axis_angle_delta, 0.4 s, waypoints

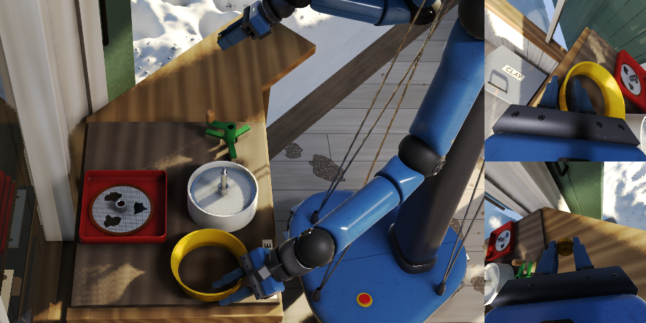R 456 -250 163, 78 -6 -62, -28 -93 -26, 31. L 593 394 56, 80 -5 -60, 17 -94 31, 28. Camera 831 1218 1507, -19 -61 -77, -97 23 6

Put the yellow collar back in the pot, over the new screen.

right position: 0.0 0.0 0.0; gripper: 0.0
left position: 0.0 0.0 0.0; gripper: 0.1
